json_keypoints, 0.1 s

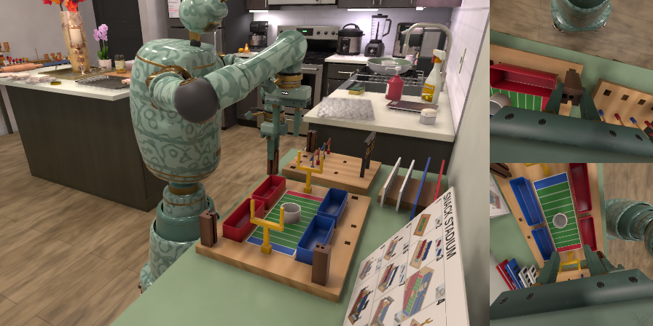R 432 -272 271, 0 0 -100, -96 26 0, 46. L 376 -88 121, 1 0 -100, 26 96 1, 30. Base. Camera 502 -1142 566, -19 89 -41, 98 21 0
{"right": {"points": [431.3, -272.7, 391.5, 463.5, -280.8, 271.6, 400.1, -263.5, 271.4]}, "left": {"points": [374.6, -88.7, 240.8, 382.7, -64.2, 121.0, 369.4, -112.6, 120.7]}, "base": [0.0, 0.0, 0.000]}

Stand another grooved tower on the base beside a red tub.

{"right": {"points": [431.5, -272.5, 391.4, 463.7, -280.7, 271.5, 400.3, -263.4, 271.3]}, "left": {"points": [368.5, -86.4, 240.3, 376.1, -66.2, 120.6, 365.5, -105.1, 120.1]}}
